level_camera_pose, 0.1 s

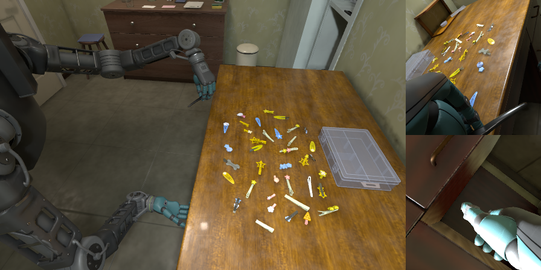R -80 740 397, 70 -71 -11, 70 71 -11, 0, tips 65 95 80, 23 81 105, 4 85 111, -13 79 105. L -8 504 756, 0 100 1, -58 -1 81, 7, tips 16 -33 124, 22 -55 126, 5 -56 126, -12 -50 122. Base. Camera 1355, -1 69 72, 100 2 0
R480685349570429489570571489000t500500500i500500500m500500500r500500500 L498626439500600501442499581007t500500500i500500500m500500500r500500500 B500500500

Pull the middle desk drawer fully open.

R493685346570430489570571489000 L498626439500600501442500581000t500486496i499509497m500502499r500503499
